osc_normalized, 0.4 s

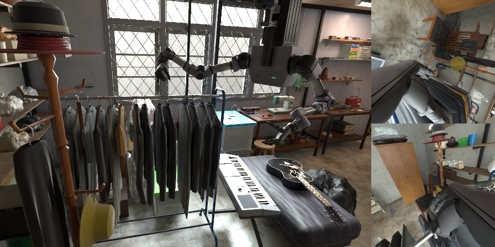R 541 -505 1490, -17 66 -73, 97 25 0, 31, tips 15 24 124, 23 70 126, 5 70 125, -11 40 66, -27 38 60. L 296 185 1243, 64 -76 15, -46 -21 86, 96, tips 15 12 123, 26 -105 124, 5 -106 125, -16 -106 122, -40 -102 103. Base. Camera 1448 795 1702, -61 -72 -33, -77 64 3

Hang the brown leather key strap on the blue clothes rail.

[0.000, 0.000, 0.000, 0.000, 0.000, 0.000, 0.35, 0.000, 0.000, 0.000, 0.000, 0.000, 0.000, 0.000, 0.000, 0.000, 0.000, 0.000, 0.000, 0.000, 0.000, 0.000, 0.000, 0.000, 0.000, 0.000, 0.000, 0.000, -1.00, 0.000, 0.000, 0.000, 0.000, 0.000, 0.000, 0.000, 0.000, 0.000, 0.000, 0.000, 0.000, 0.000, 0.000, 0.000, 0.805, -0.098, 0.112]
